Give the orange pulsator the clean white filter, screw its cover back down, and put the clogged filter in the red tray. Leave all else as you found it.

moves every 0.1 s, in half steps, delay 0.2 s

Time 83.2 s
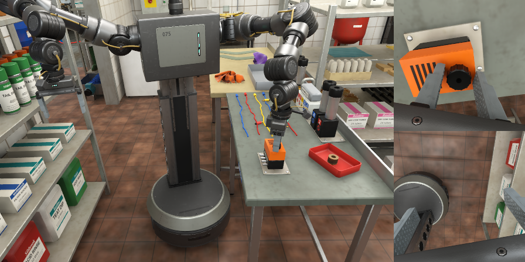C531 R381608463500600500403500476110e345518508 L570647455500600500473500404038e593546503

L502498499500380500500
L500498500500378500500
L501498502500380500500
L500498500500382500500
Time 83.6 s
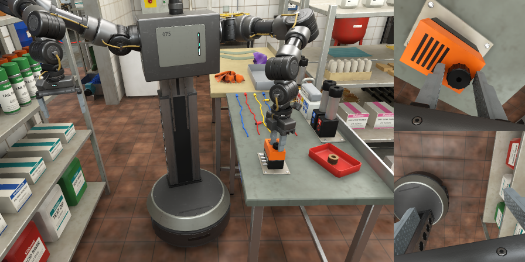C531 R382608463500600500403500476110e345518508 L570647455500600500553500415038e596551504

L500500500500382500500e505514502
L500502500500380500500e500502500
L500500500500380500500e500500500
L500500500500380500500e500500500
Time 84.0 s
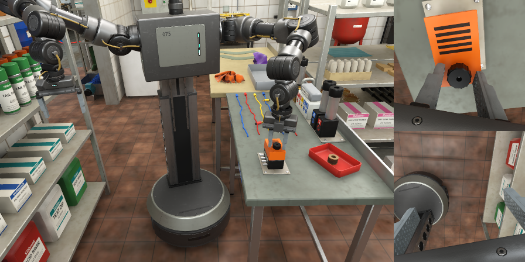C531 R382608463500600500403500476110e345518508 L570647455500600500598500481038e597554504

L500500500500380500500
L501500502500380500500e500502500
L501500502500380500500e500502500
L500498500500380500500e497492499
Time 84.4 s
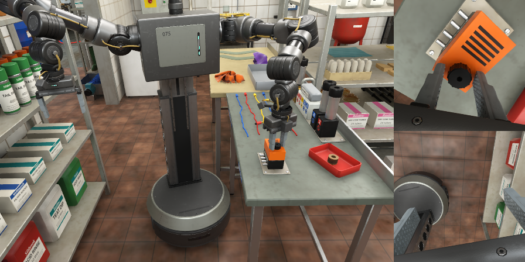C531 R381608463500600500403500476110e345518508 L570647455500600500580500560038e597555504

L498500501500380500500
L500500500500382500500e497496499
L501502502500380500500
L500498500500380500500e497492499
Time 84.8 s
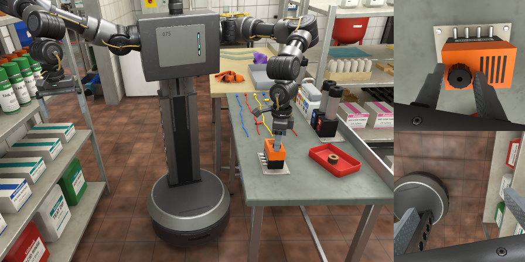C531 R381608463500600500403500476110e345518508 L570647455500600500510500599038e597555504

L500500500500380500500
L500498500500380500500e494494496
L501502502501380502500e500500500
L500498500501380502500e497492499
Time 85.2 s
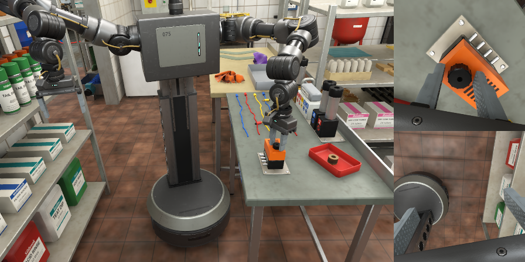C531 R381608463500600500403500476110e345518508 L570647455500600500433500574038e597555504

L500500500500380500500
L500500500500380500500e500502500
L500500500500404500500
L500500500500448500500e497492499
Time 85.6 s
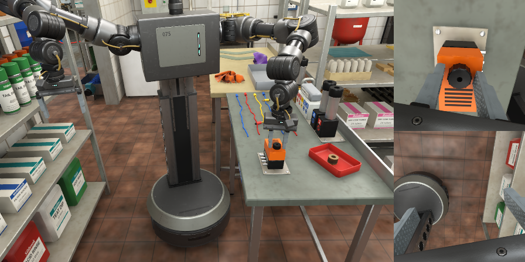C531 R382608463500600500403500476110e345518508 L570647455500600500400500501038e597555504

hold
hold
L500498500500502500481
hold
